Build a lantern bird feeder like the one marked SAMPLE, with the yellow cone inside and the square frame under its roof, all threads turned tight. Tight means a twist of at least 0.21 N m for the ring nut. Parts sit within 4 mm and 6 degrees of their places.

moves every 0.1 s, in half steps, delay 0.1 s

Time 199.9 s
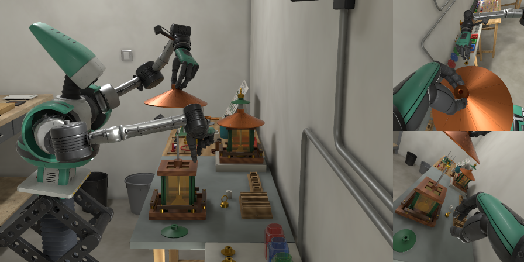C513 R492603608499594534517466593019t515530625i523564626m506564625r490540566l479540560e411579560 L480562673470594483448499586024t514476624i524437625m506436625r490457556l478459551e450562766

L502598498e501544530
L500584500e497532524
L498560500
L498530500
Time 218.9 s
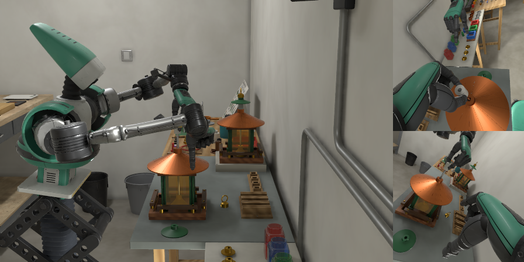C513 R492603609500594534517467593071t515488623i515605624m507544575r490540566l479540560e411579560 L479597671478597486448501586008t516469625i516437626m507455563r490457556l478459551e449576775

R455558541476498499500t500515501i499488501 L498552500
R451574543474498499500t500513500i500491499 L500550500e496514510
R455586541474498499500t500514500i500491499 L500536500
R461592535478500500500t500512500i500489500 L500522500t500493498i500508498
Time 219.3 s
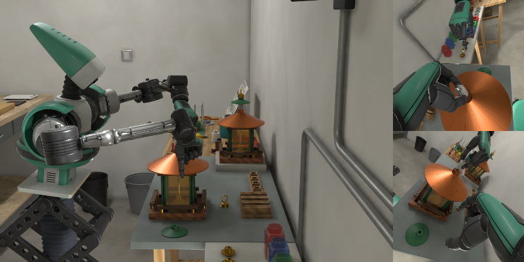C513 R483618617499599516516485598045t515507624i515590625m507544575r490540566l479540560e405581558 L479608671478596486448501586008t516469625i516437626m507455563r490457556l478459551e449580777

R467598529482500500500t500505500i500488500 Lt500498499i500503499
R476600521486500500500t500503500i500495500e498512498 L500502500t500501500i500499500
R482602516490500500500t500498500e502510500 Lt500501500
R488600512494498500500t500503500i500496500m500500498r500501499l500500499e510514502 Lt500501500i500498500
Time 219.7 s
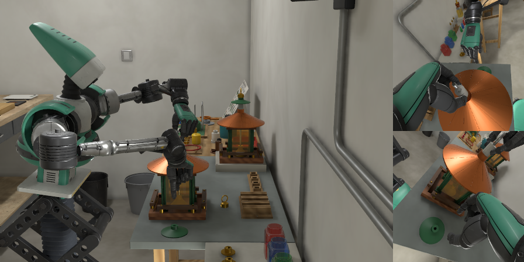C513 R476640622500600503516497599030t515516624i515579625m507544575r490540566l479540560e403584557 L479610671478596486448501586011t515471625i516436626m507455563r490457556l478459551e449581777

R492586506t500501500i500498500m500500499r500501500l500499500 Lt500502500i500498500
R496566502498500500500t500502500i500498500 Lt500505500i500495500m500500502r500501501l500501501
R498534500t500507499i500494499m500500498r500500498l500500499 Lt500509500i500491500m500501506r500501502l501502503
R500510500t500501500i500499500m500500501r500499500l501500500 Lm500502507r500502506l501502505
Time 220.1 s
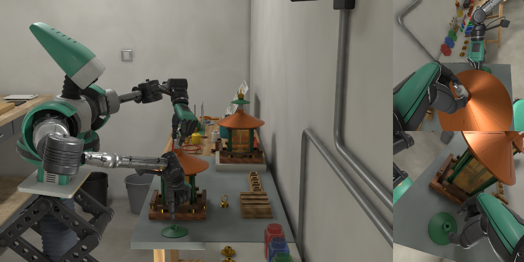C513 R475657623499600500515500599028t515517624i515576625m507544574r490541566l478539560e405587557 L479610671478596486448501586016t515475625i516432626m507455564r490458556l478459551e449581777

Rt500499500i500501500r500500501 Lm500501507r500501504
Rl500500501 Lm500500505r500501507
Lm500500504l500499503
L502496502r500501503
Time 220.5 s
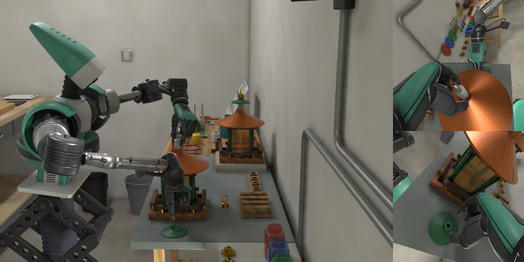C513 R475657623499600500515500599027t515518624i515576625m507544575r490540566l479539560e406587557 L479610671478597486448501586025t515481625i515425626m507457572r490459563l479461556e449581777

L510476506r500500502l500500502
L520456516500500498500l500500501
L525452535502506494500
L529460553504512490500l501500501
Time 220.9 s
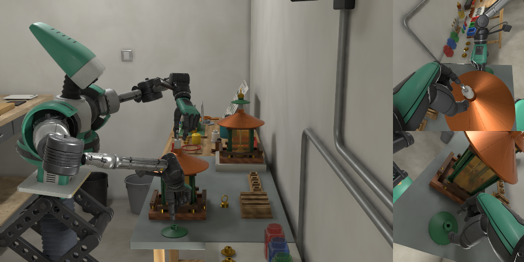C513 R475657623499600500515500599027t515517624i515576625m507544575r490541566l478539560e406587557 L482604674479597486449501586025t515481625i516425626m507457574r490460566l478460559e448579777

L526486569504518484500
L520514580506522478500e467512545
L516526584507524476500
L516526582505526474500
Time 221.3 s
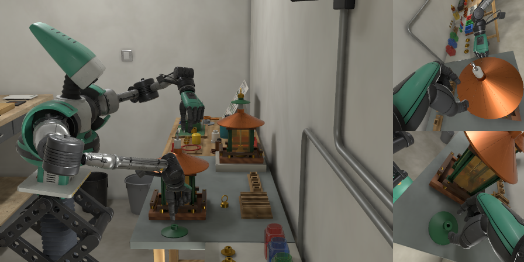C513 R475657623499600500515500599027t515517624i515576625m507544575r490541566l478539560e406587557 L488603690491599492462504592025t515481625i515425626m507457574r490460566l479460559e444580783

L516528582503526476500
L516526582503526476500
L516526582503526476500
L516526582501526476500
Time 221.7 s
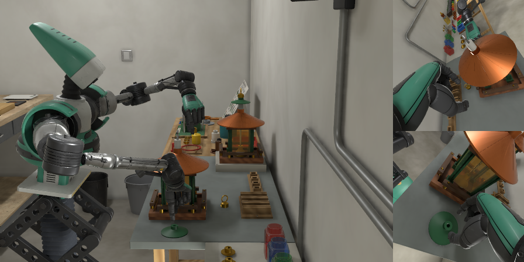C513 R475657623499600500515500599027t515517624i515576625m507544575r490541566l478539560e406587557 L492609708509599494482507598025t515481625i516425626m507457574r490460566l479460559e434586794

L516526582499526476500
L516526582499526476500e449506531
L516526582497526476500
L516526582494528478500
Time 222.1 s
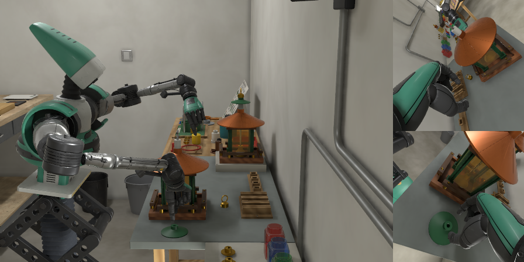C513 R475657623499600500515500599027t515517624i515576625m507544575r490541566l478539560e406587557 L496615726525596490502510599025t515481625i516425626m507457574r490460566l479460559e423589801

L516528582494528478500
L516528578494526478500
L513532560496520482500
L509534538498512490500
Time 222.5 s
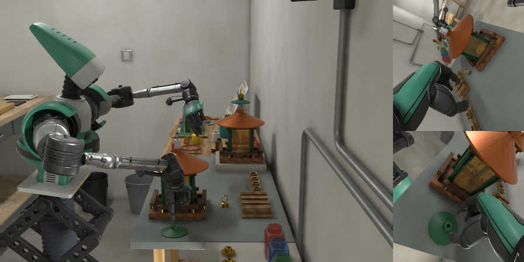C513 R475657623499600500515500599027t515517624i515576625m507544575r490541566l478539560e406587557 L500621743538590479523513596025t515481625i516425626m507457574r490460566l479460559e415591805

L504522518498506496500
hold
hold
hold
R498520502
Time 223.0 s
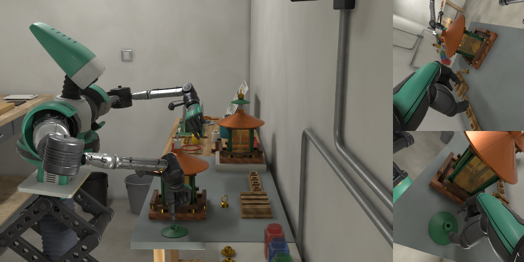C513 R475657623499600500515500599027t515517624i515576625m507544575r490541566l478539560e406587557 L500625747539589476528513595025t515481625i516425626m507457574r490460566l479460559e413591805

R498542502
R500546500
R500540498
R500524500
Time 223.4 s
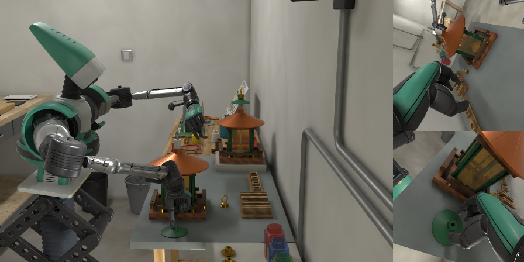C513 R475664623499600500515500599027t515517624i515576625m507544575r490541566l478539560e407589558 L500625747539589477528513595025t515481625i516425626m507457574r490460566l479460559e413591805

R500506500
hold
Rt500503500i500498500
Rt500505500i500496500
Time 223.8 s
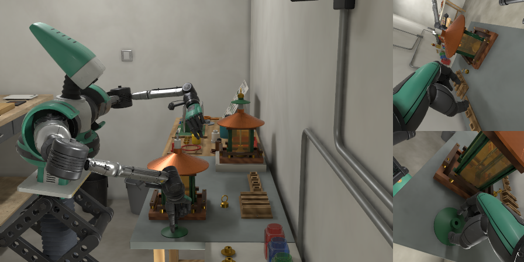C513 R475667623499600500515500599027t515517624i515576625m507544575r490541566l478539560e408590558 L500624747539589477528513595025t515481625i516425626m507457574r490460566l479460559e413591805

Rt500505500i500496500
Rt500504500i500496500
Rt500504500i500496500
Ri500496500
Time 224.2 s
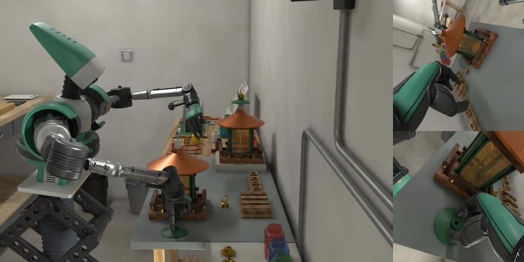C513 R475667623499600500515500599020t515522624i515572625m507544575r490541566l478539560e408590558 L500625747539589477528513595025t515481625i516425626m507457574r490460566l479460559e413591805

Rt500503500i500496500
Rt500504500i500496500
Ri500496500
Rt500504500i500496500
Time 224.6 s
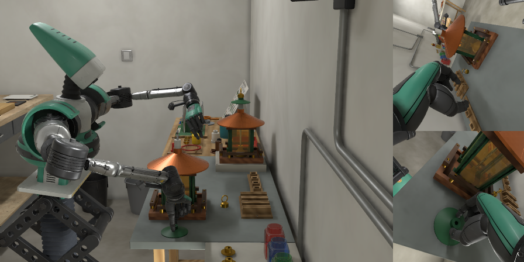C513 R475667623499600500515500599014t515526624i515567625m507544575r490541566l478539560e408590558 L500625747539589477528513595025t515481625i516425626m507457574r490460566l479460559e413591805

Rt500504500i500496500
Rt499500500i500499500
Rt500504499i500496499m500500499r500500499l501500499
Rt500508497i501492497m500500497r500500497l501500497
R500496500t501510497i501491497
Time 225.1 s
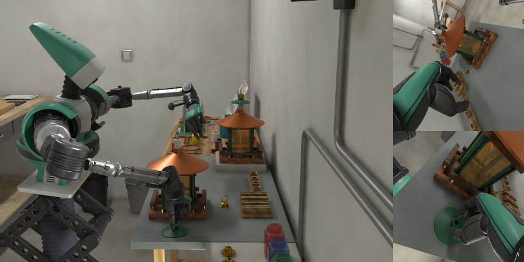C513 R475667623499600500515500599011t515528624i515565625m507544574r490541566l479539560e408590558 L500624747539589477528513595025t515481625i516425626m507457574r490460566l479460559e413591805

R500474500t501510498i501491498m500500497r500500497l501500497
R500450500m500500497r500500497l501500497e490482496
R500434502m500500497e484478494
R500426502t501506498i501494498m500500497r500500497l500500498e482482494
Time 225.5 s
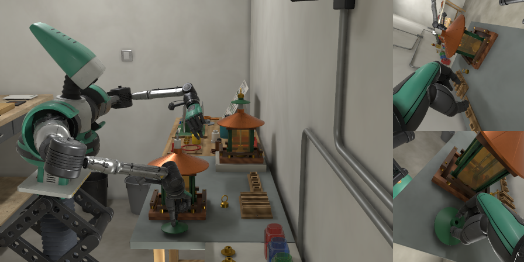C513 R475662623500600500515500599009t515530624i515564625m507544571r490540562l479539556e406588558 L500625747539589477528513595025t515481625i516425626m507457574r490460566l479460559e413592805

R498422502t501503499i501496499m500500497l500501498e486482496
R498422502m500500497r500501498l500501499
R500422504m500500499l500501500
R502422506r500501500
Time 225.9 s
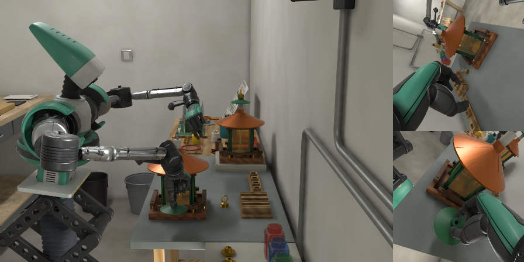C513 R474645624500600500515500599010t515529624i516564625m507544567r490540559l479540553e404585557 L500625747539589477528513595025t515481625i516425626m507457574r490460566l479460559e413591805

R500422508
R498422512
R497420524e508474506 Le500502500
R495418538e514470508
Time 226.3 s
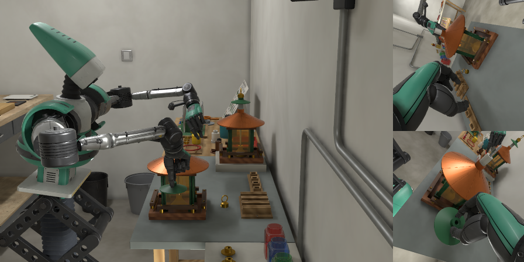C513 R474628625500600500515500599010t515529624i516564625m507544567r490541559l479540554e403582557 L500624747539589477528513595025t515481625i516425626m507457574r490460566l479460559e413591805

R495416550500500500500e522468512
R497416558e532466519
R499418562e533460523
R499420564e535458527 L500500500
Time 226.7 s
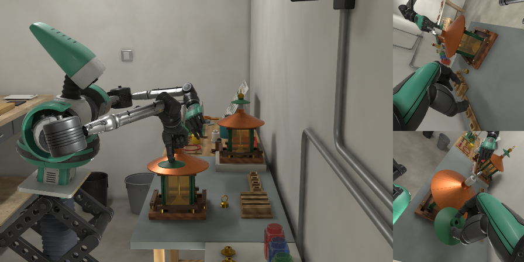C513 R473610635500600500515500599010t515529624i516564625m507544567r490541559l479540554e408574560 L500624747539589477528513595025t515481625i516425626m507457574r490460566l479460559e413592805

R502424568e537454533
R504428574
R508436580t501505499m500500501r499500501l500500501
R514442584
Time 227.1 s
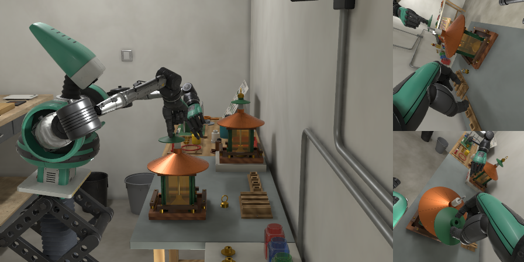C513 R473594650499600500515500599010t515529624i516564625m507544567r490541559l479540554e417564568 L500625747539589477528513595025t515481625i516425626m507457574r490460566l479460559e413592805

R518456588e547458561
R520474586t501506499i500495499r500501499l500500499e543468559
R515510556i500493498m500500499e529490535
R508538520t501507499i501492498m500500498r500501498l501501498e512508506
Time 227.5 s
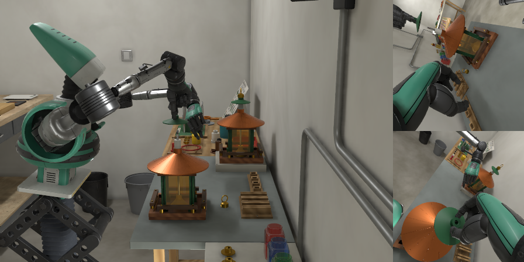C513 R477584669499600499515501599010t515529624i515564625m507544567r490541560l478541554e427556581 L501625747539589477528513595025t515481625i516425626m507457574r490460566l479460559e413592805

R502532500t501508498m500500497r500501498
R498512496t501506498i501494498r500501498l500501498
Rt501504499i500497499m500500499r500500499l500500499
Rm499500501r500499501l500499501
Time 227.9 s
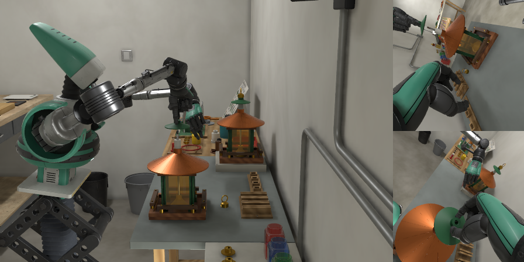C513 R478589672499600500515500599009t515530624i515563625m507544565r490543558l479542552e429557581 L501625746539589477528513595025t515481625i516425626m507457574r490460566l479460559e413592805

Rm499500502r500499502
R500506498m500500503l501499502
R500512498
R500514498500500498500
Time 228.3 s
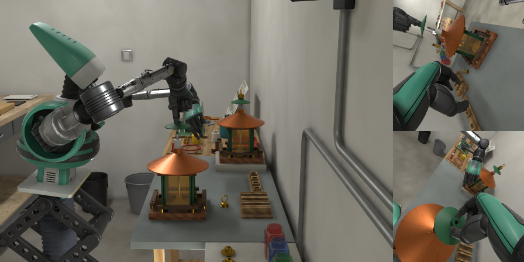C513 R478590672500600500515500599010t516529624i515564625m506544566r490542559l478540553e429557581 L500625747539589476528513595025t515481625i516425626m507457574r490460566l479460559e413592805

R500512500
R498514500
R498520500
R500530500
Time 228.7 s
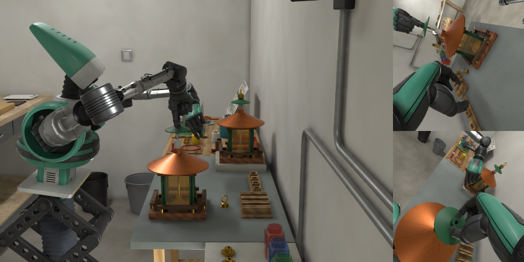C513 R478593672500600500515500599010t516529624i515564625m507544567r490542559l479540554e429558580 L500625747539589477528513595025t515481625i516425626m507457574r490460566l479460559e413592805

R500536500
R500530500e500504498
R500518500
R498508500
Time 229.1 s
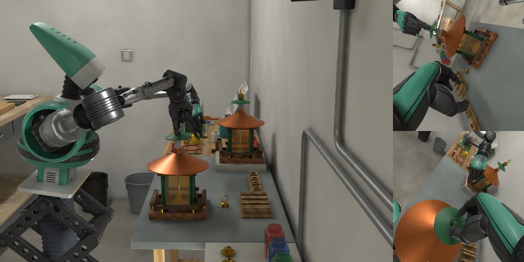C513 R478600672500600500515500599010t516529624i515564625m507544567r490542559l479540554e429561579 L501625747539589477528513595025t515481625i516425626m507457574r490460566l479460559e413592805

hold
hold
hold
Lt500501500i500499500m500500501
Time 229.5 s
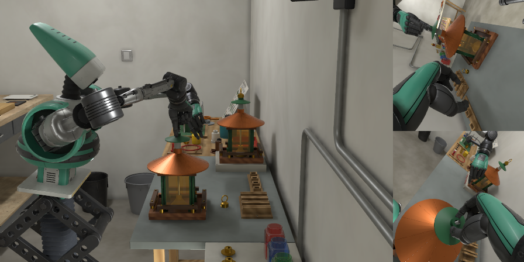C513 R478601672500600500515500599010t516529624i515564625m507544567r490542559l479540554e429561579 L501624747539589477528513595025t515481625i516425626m507457574r490460566l479460559e413592805

Lt500507501i501491501m499499512
Lt500518501i504482501m498485535
Lt500526499i505474498m499463546
Lt500524497i506481498m501443536
Li505487498m502453516
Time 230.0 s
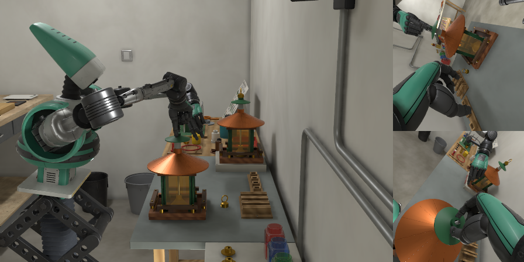C513 R478601672500600500515500599010t516529624i515564625m507544567r490542559l479540554e429561579 L501625747539589477528513595057t515498626i519407627m505443610r490460566l479460559e413592805

Lm501472502
Rt500504499r500500501 Lt500502500m500489499
hold
hold
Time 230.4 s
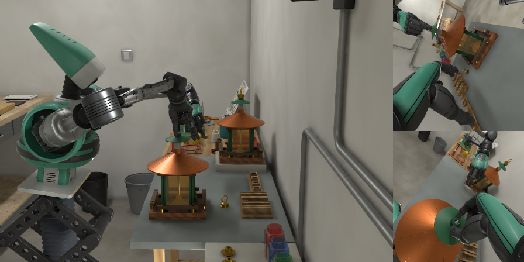C513 R478601672500600500515500599010t516529624i515564625m507544567r490542560l479540554e429561579 L501625747539589477528513595096t515512623i524394624m506395625r490460566l479460559e413592805

hold
hold
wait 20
Rt500502499i501497499 L511510474504500504500t500492501i500507501m500504500
Rt500501500i500499500 L523522445506498508500t500486501i500512501m500510500e548506479
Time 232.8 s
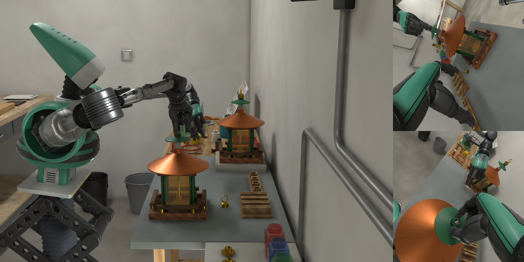C513 R478601672500600500515500599010t515529624i515564625m507544567r490542560l479540554e429561579 L501625747539589477528513595096t515512623i524394624m506394625r490460566l479460559e413592805

Rt500499500i500501500 L534532423508498512500t500485501i500514501m500512500e567508468
Ri500502500 L536536409510498516500t500487500i500512500m500512500e577512456
Rt501498500i500502500 L536540401510500516500t500487500i500511500m500512500e583514444
Rt501497500i500503500 L536538401510500516500t500493500i500511500m500512500e579514436
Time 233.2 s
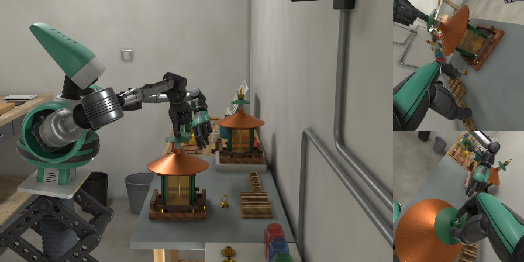C513 R478601672500600500515500599012t515528624i515565625m507544568r490542560l479540554e429561579 L507631731531593482526510596073t515496624i524410626m506406625r490460566l479460559e427594798

Rt500493500i499507500m500500502r500500501l500500501 L534540401510498516500t500493500i500504500m500512500e578510428
Rt500493500i500507500r500499503l500499502 L532540401510498514500i500505500m500505500e572508422
Rm500501503r500498503l500498503 L530538399510500514500t500501500i500501500m501500500e566508413
Rm499500504r500499503 L526538397510500516500t500496500i500504500m500501500r500500499l500500499e560508403
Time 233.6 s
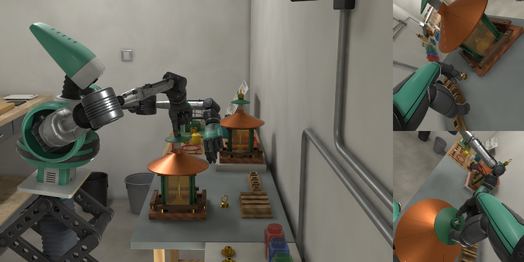C513 R478601672500600500515500599021t515522624i515572625m507544569r490541561l479540555e429561579 L514640710519598489524506597052t515486624i524419626m506420625r490460566l479460559e445596783

Rt500499500i500501500m499499504r500500502l500500502 L524538397510500516500t500499500i500501500m500502500l500501500e554506393
R500494500r500500502 L522538396508500514500t500497500i500502500
R500474500r500500502l501500501 L516540396508500514500t499500500i500500499l500500501
R500450496m500500501l501500501 L512542404508500512500t500501500i500500499m500501500
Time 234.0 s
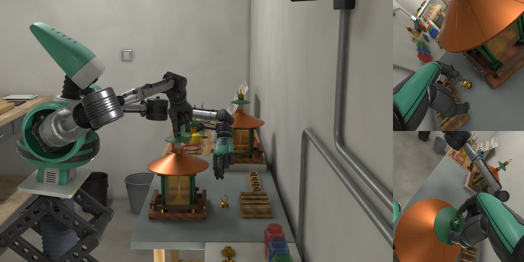C513 R478601672500600500515500599024t515520624i515574625m506543573r490540565l478539558e429561579 L519649688506600496524502597048t515485624i524422626m506421625r490460566l479461559e457598759

R503442476504500500500 L507550438506500506500t500501500i500499500
R509450454508500500500 L503556476502500502500
R514478428512500502500e471522461 L500538498r500500501
R520504408514500502500e463534451 L500512502
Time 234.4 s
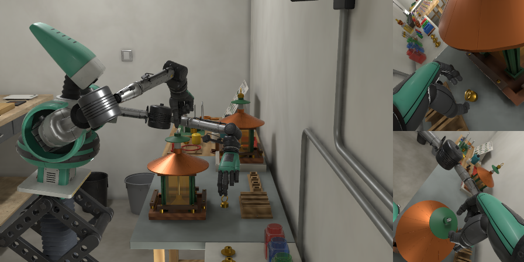C513 R479590667501600503515497599024t515520624i515574625m506543574r490540566l479539559e427560577 L521660674500600501524499597049t515485624i524421625m506422625r490460566l478461560e460602739

R520518398514500500500e461542451
R520520398516502500500e463544457
R520522398516502500500e465544463
R522520400514500500500e469536471
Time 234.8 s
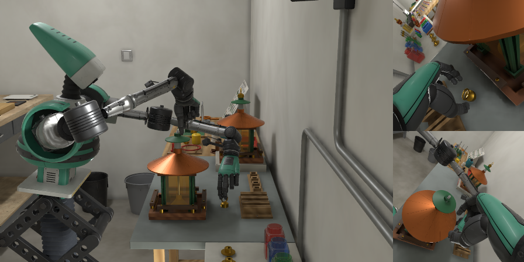C513 R484592646500599515516486598024t515520624i515574625m506543574r490540566l479539559e419569567 L521661674500600500524500597049t515485624i524421625m506422625r490460566l478461560e460603739

R522518400514500500500e476530479
R520518400514502500500e480524484
R520520400514502502500e484522488
R520520406514500500500e492518494
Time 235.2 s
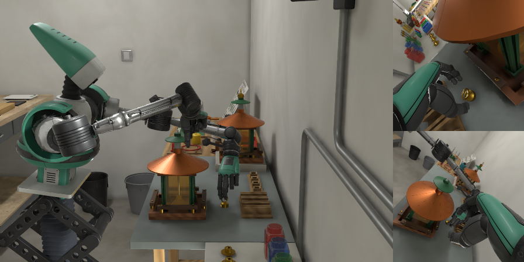C513 R489596625500596526517474595024t515520624i515574625m506543574r490540566l479539559e412576561 L521661674500600500524500597049t515485624i524421625m506422625r490460566l478461560e460603739

R514528428510500500500
R509530454506500500500
R504520480
hold
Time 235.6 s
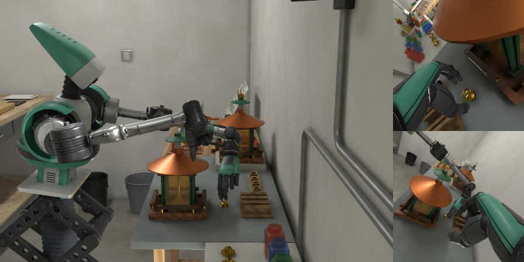C513 R492602609500594535517466592024t515520624i515574625m506543574r490540566l479539559e411580560 L521661674500600500524500597049t515485624i524421625m506422625r490460566l478461560e460603739

hold
hold
L500522500
R500500500 L500542502500498500500
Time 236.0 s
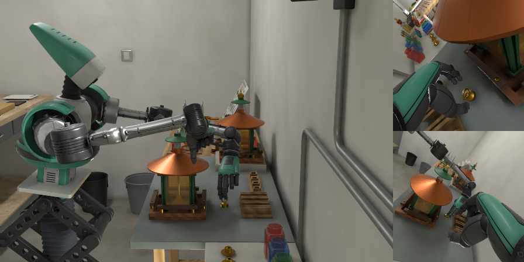C513 R493603608500594535517466592024t515520624i515574625m506543574r490540566l479539559e411580560 L521661674500600500524500597049t515485624i524421625m506422625r490460566l478461560e460603739

L498548502
L498540500
L500522500
L500506500
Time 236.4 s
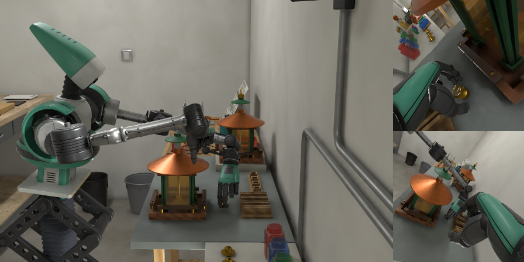C513 R493603608500594535517466593024t515520624i515574625m506543574r490540566l479539559e411580560 L521671674500600500524500597049t515485624i524421625m506422625r490460566l478461560e459607737

hold
Lt500497500i500503500m500503500
Lt500495500i500505500m500505500
Lt500495500i500505500m500505500
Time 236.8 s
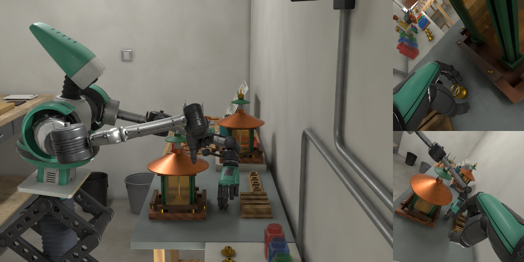C513 R493603608500594535517466593024t515520624i515574625m506543574r490540566l479539559e411580560 L521671674500600500523500597046t515484624i524423625m506423625r490460566l478461560e459608737

Lt500495500i500505500m500505500
Lt500496500i500505500m500505500
Lt500496500i500505500m500505500
Lt500496500i500505500m500505500
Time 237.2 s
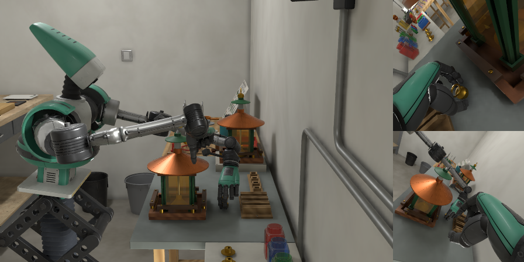C513 R493603608500594535517466593024t515520624i515574625m506543574r490540566l479539559e411580560 L521671674500600500523500597034t515478624i524429625m506430625r490460566l478461560e459608737

Lt500495500i500505500m500505500
Lt500495500i500505500m500505500
Lt500495500i500505500m500505500
Lt500499500i500505500m500505500
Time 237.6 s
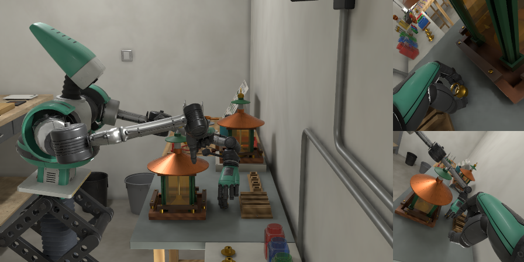C513 R493603608500594535517466593024t515520624i515574625m506543574r490540566l479539559e411580560 L521671674500600500523500597023t515474625i524435626m506436625r490460566l478461560e459608737

Lt500497499i500501499m500501499r500500499
Lt501491498i499502499m500502499r500500498l500500498
Lt501487497i499503499m500503498r500500497l501500497
L500494500i499504499r500500497
L500472500i499506498m500505498r500500497l501499497e506480508
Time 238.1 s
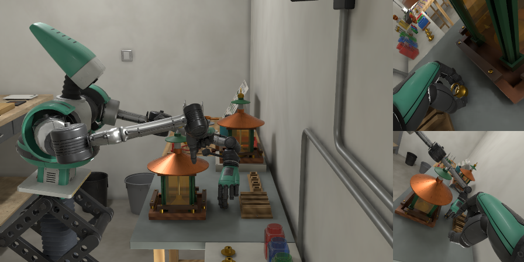C513 R493603608500594535517466593024t515520624i515574625m506543574r490540566l479539559e411580560 L521671674500600500523500597021t515472624i524436625m506436625r490460564l478461558e459608737

L500444500m500506498r500500497
L498426502r500500497l500500498
L496418502r500500497l500500498
L498416502500502500500
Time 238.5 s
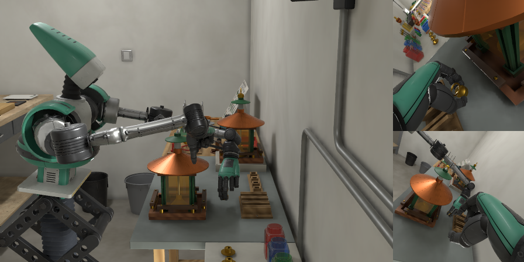C513 R493603608500594535517466593024t515520624i515574625m506543574r490540566l479539559e411580560 L521661674500600500523500597021t515472624i523437625m506437625r490460561l479460555e460602740

L498416500r500499497l500499498
L496416502e506458508
L494416504500502500500
L490416506500504500500i500505499r500499499l500499498
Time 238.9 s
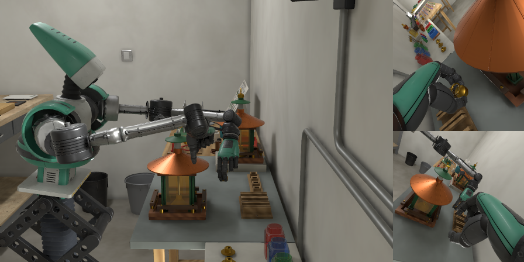C513 R493603608500594535517466593024t515520624i515574625m506543574r490540566l479539559e411580560 L521643675500600500524500597021t515472624i523437625m506437625r490459558l478459553e461594743

L486416508500506502500
L474410511500512502500
L460404517500518500500r499499499e495456524
L450402517500522500500e493454524
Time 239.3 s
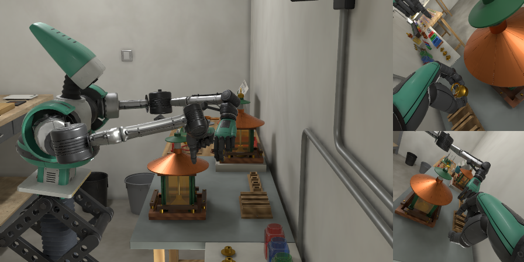C513 R493603608500594535517466593024t515520624i515574625m506543574r490540566l479539559e411580560 L517624676500600500530500596021t515472624i524437625m506437625r490458557l478458551e461587746

L444404515502522500500e494460518
L436408509502524500500e494464514
L430414498500526502500e494468508
L422424490500528502500e494470504
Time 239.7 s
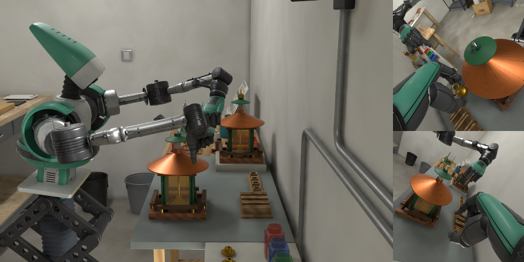C513 R493603609500594535517466593024t515520624i515574625m506543574r490540566l479539559e411580560 L505603679501600501545499589021t515472624i524437625m507437625r490458556l478458551e459578751

L414434480500528502500e496474498
L409450470500528502500e496482496
L411470462500526502500e500488488
L439506473500518502500
